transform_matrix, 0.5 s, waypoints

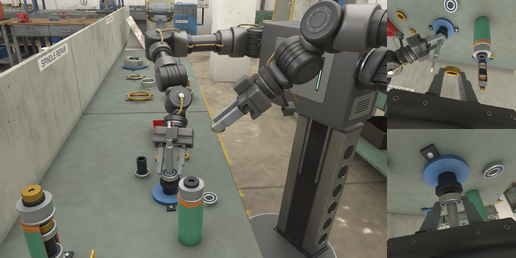R 592 -15 899, 45 55 -71, -77 63 0, 46. L 533 112 1080, 55 -45 -70, 63 78 0, 30. Base. Camera 909 569 1353, -50 -75 -44, -84 55 2
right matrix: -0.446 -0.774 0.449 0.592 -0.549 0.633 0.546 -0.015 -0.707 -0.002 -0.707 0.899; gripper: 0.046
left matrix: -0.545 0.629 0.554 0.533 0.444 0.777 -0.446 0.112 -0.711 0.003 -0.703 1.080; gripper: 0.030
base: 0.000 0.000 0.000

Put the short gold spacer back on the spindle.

right matrix: -0.455 -0.775 0.439 0.595 -0.558 0.632 0.537 -0.014 -0.694 -0.001 -0.720 0.877; gripper: 0.036
left matrix: -0.547 0.633 0.548 0.536 0.444 0.774 -0.451 0.112 -0.710 -0.003 -0.705 1.078; gripper: 0.000
